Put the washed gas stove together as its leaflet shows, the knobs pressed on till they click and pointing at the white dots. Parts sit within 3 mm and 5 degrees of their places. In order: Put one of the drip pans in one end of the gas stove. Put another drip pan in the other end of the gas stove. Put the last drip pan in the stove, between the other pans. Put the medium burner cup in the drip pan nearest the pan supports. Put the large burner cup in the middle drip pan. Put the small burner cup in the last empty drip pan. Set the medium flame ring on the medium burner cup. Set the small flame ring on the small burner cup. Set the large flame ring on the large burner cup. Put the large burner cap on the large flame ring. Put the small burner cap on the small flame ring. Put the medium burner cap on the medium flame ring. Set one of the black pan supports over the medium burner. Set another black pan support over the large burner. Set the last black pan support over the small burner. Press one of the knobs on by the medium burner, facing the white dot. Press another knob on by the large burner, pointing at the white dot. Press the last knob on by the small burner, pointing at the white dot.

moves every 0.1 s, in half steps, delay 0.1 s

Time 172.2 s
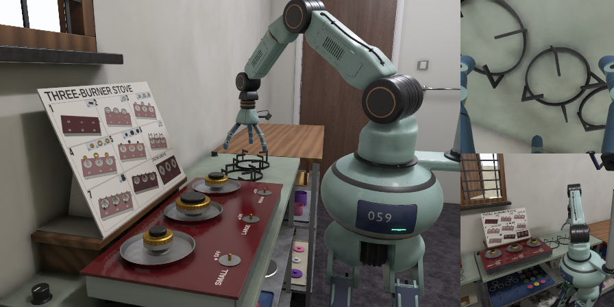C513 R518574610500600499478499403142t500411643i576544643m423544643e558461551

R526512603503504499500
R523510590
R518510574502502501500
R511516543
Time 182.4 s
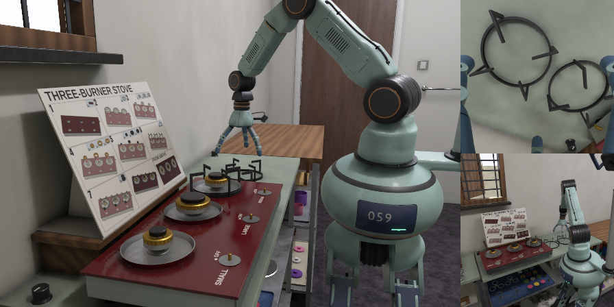C513 R511573581500600499475499403142t500411643i577545642m423545643e555452534

R511528539
R503526514
hold
R499504497
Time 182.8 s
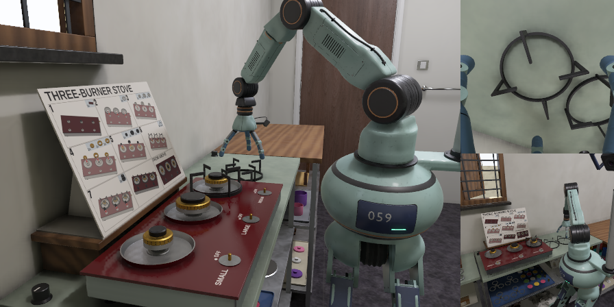C513 R514579591500600499475499403142t500411643i577545642m423545643e554457542

hold
hold
R500516500
R500534500
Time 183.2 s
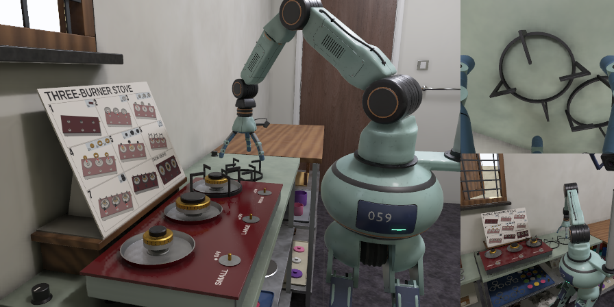C513 R513580591500600500475500403142t500411643i577545642m423545643e553458542

R499550502
R500560500
R500560500
R500552500t500507504i497498502m505497503
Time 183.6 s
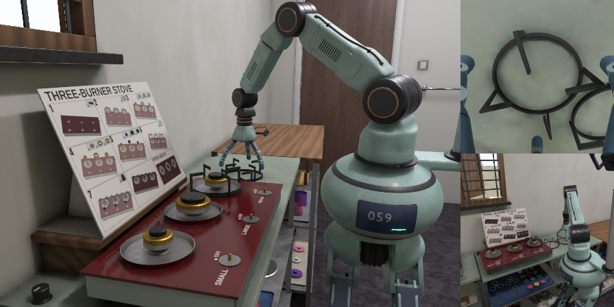C513 R514591591500600500475500403142t500411643i577545642m423545643e549465546

R500536500
R500524500t500506503m505497503
R500512500t500503501i498499502m504498502
Rm504498501
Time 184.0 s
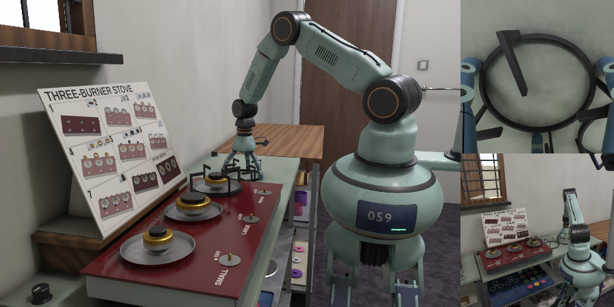C513 R514599591500600500475500403142t500417646i574543644m427542645e548468547

Rt500502500i498499502
Rt500504500i496498502m499501499
Rt500505501i495497502m498501500
Rt500500501i494497502
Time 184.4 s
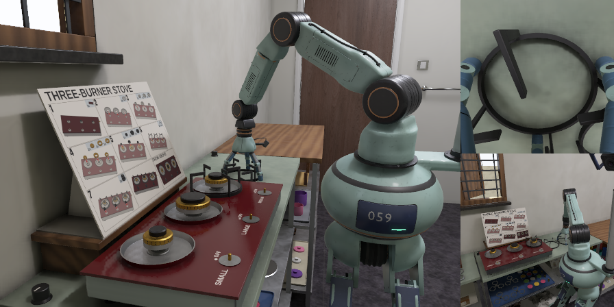C513 R513599591500600500475500403142t500418646i573542645m427542645e548468547

Rm498501499
Rt500505502i497498502m504498502
R500502500500500500500t500513503i488493505m514492505
Rt500521504i477487506m523486507
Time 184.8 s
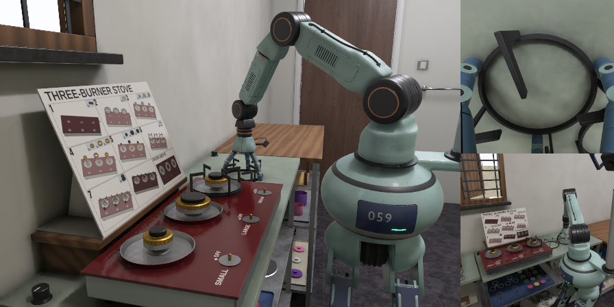C513 R514598591500600500475500403142t500419647i572542646m428542646e548468547

Rt500522504i473484506m526485506
hold
Rm525486506
hold
Ri474486506
R498500499
R500486500
R500466500
R500436500
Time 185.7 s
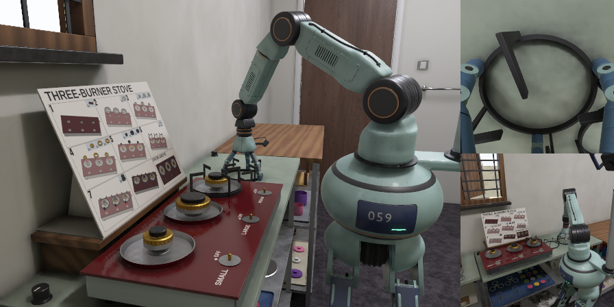C513 R513596591500600500475500403142t500421647i570540646m429541646e549466546

R501412498
R499400491
R494400478
R486412454
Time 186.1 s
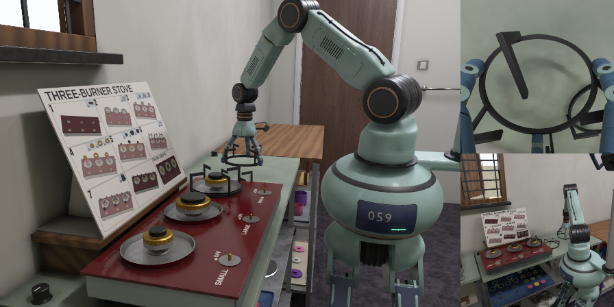C513 R513578590500600500475500403142t500421647i570540646m429541646e555454539

R482432431
R477452411
R473470404
R473484399m525487506
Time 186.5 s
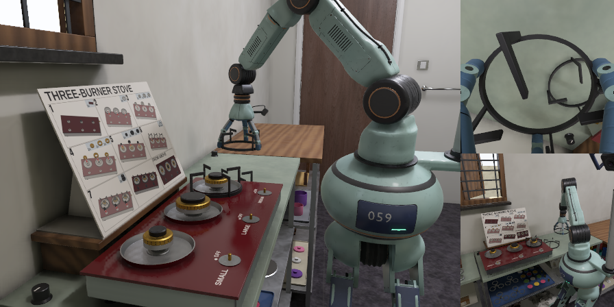C513 R510565576500600501475500403142t500421647i570540646m429541646e557447528

R474492397
R474496397
R474496397
R472496397
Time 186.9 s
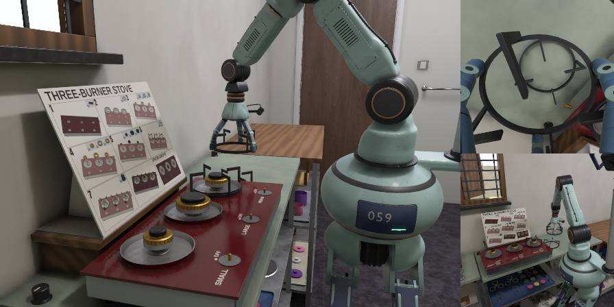C513 R504563554500600501475501403142t500421647i570541646m429541646e557442515

R474496397
R474496395
R474494397
R472494397i474487506
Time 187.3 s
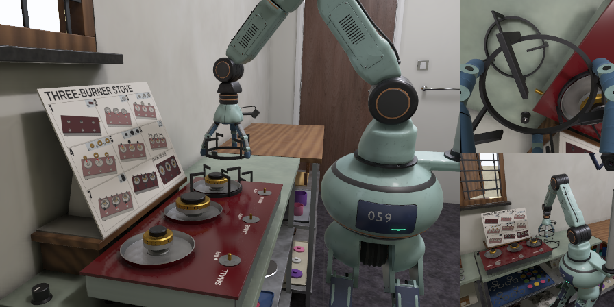C513 R498562529500600501475501403142t500421647i570541646m429541646e556440501

R473496395
R473496399
R474494397
R473494399
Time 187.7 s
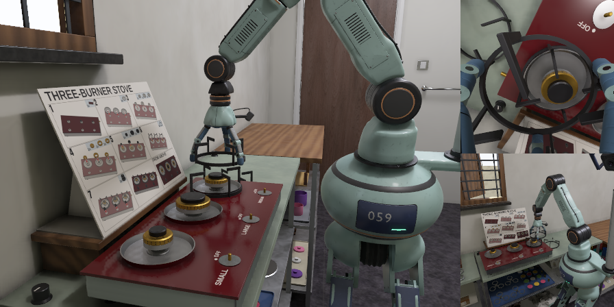C513 R493562509500600501475501403142t500422647i570541646m429542646e556440493

R472496397497500501500
R474496397
R474496397
R474500397t501520504i473487506m526487506
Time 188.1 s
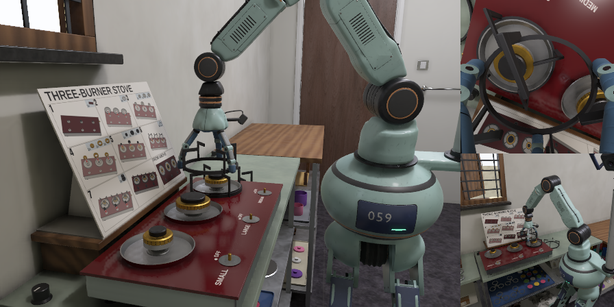C513 R487561483500600501475501403142t500422647i570541646m429542646e554443481

R473508399
R473522404
R479536412
R484550438
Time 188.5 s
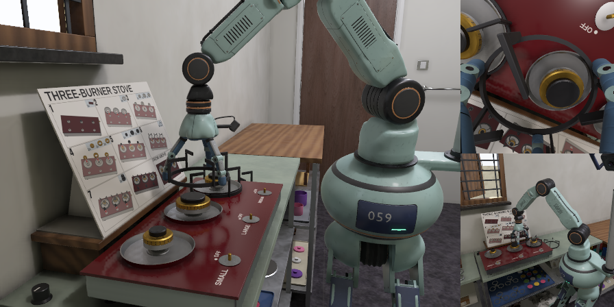C513 R481564462500600501475501403142t500422647i570541646m429542646e549450472

R490558464
R497548486
R499530497
R499514502
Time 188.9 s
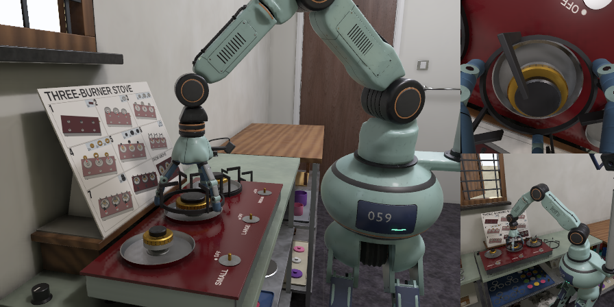C513 R480575455500600500475501403142t500422647i570541646m429542646e544456468

hold
hold
Rt501520504i474487506m527488506
hold
R500502500
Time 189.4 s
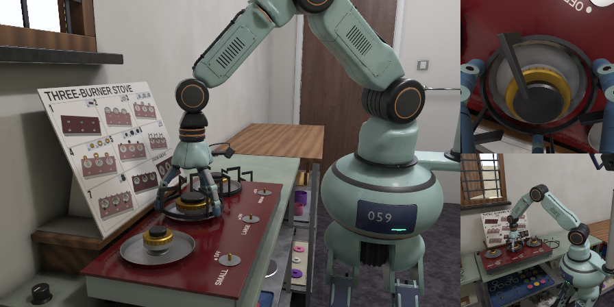C513 R480576455500600500475500403142t500422647i570541646m429542646e544456468

R502506501
R502508501
R502508501
R500508500t501519504i474488506
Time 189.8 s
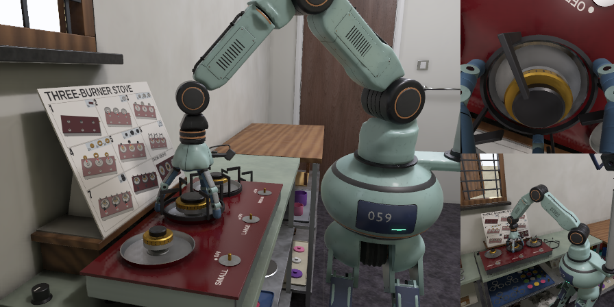C513 R480578455500600500475500403142t500422647i570541646m430543646e543457468

R500508500
R500508500
R500508500
R500508500
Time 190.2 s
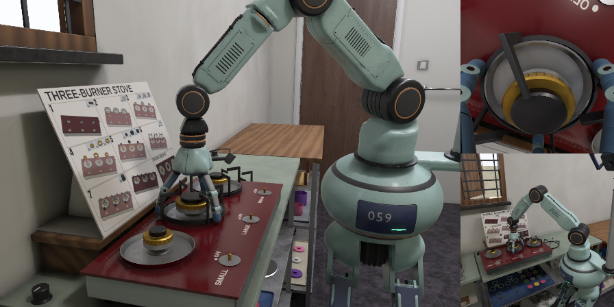C513 R480580455500600500475500403142t500423647i570542646m429543646e542458468

hold
R502504501t501509502i487494504m513493504
Rt500501500i500500501m500500501
Rt500498500i502501499m498501499
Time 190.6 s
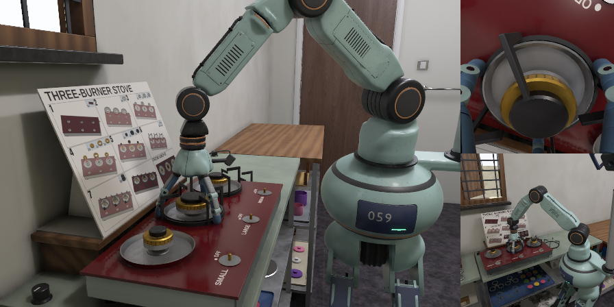C513 R480581455500600501475501403142t500422647i571542646m429543645e542458468

Rt500496499i503502498m497502498
Rt500490496i506503496m494503496
Rt500489495i507503496m494502497
Rt500490495i504501498m497500499
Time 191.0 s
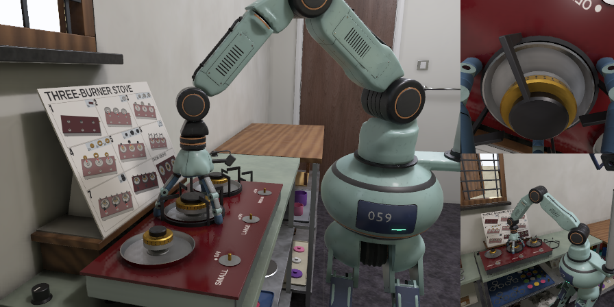C513 R480581455500600500475500403142t500413644i576545643m423546642e542458468

Rt500497498
Rt500501500i499499500
Rm501499500
hold
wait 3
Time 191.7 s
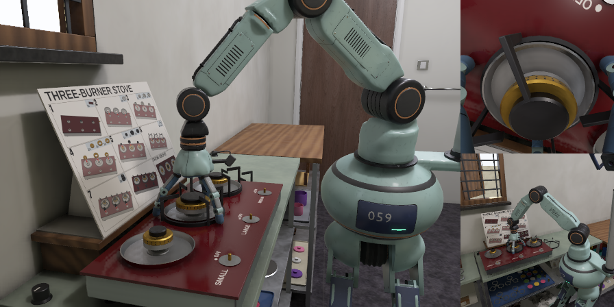C513 R480581455500600500475500403142t500411642i577545642m423545642e542458468

R500484500
R500466504
R503448519
R510438536
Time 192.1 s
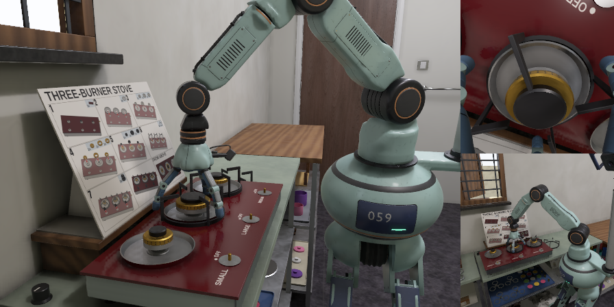C513 R480574457500600500475500403142t500411642i577545642m423545642e545454469

R516446562
R522460586
R524474598
R525488600
